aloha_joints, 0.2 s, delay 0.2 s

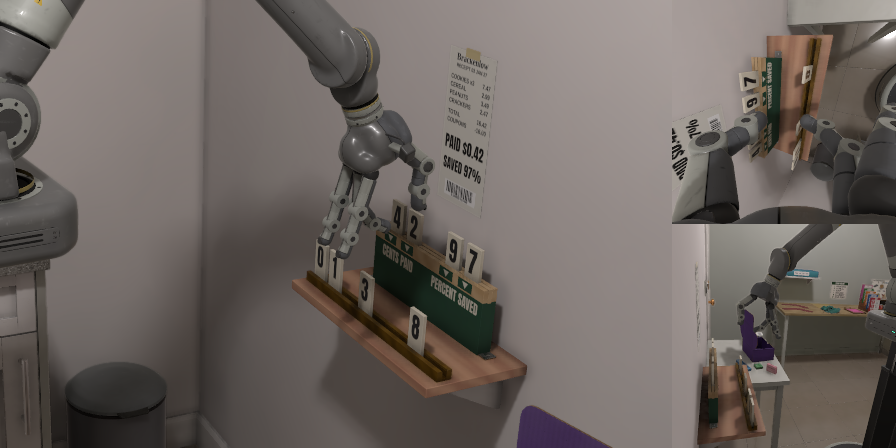R joints -10 30 -34 110 43 32 118, 656 -170 1147, 42 -5 -91, -90 10 -42, 45, tips 0 -35 176, 30 123 158, 0 33 178, -30 122 159. Torso joints 939. Camera -417 -1457 1734, 56 75 -35, 82 -58 6
[-0.173, 0.526, -0.600, 1.927, 0.755, 0.554, 2.057, 0.29, 0.000, -0.035, 0.176, 0.030, 0.123, 0.158, 0.000, 0.033, 0.178, -0.030, 0.122, 0.159, 0.939]

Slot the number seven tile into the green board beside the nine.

done
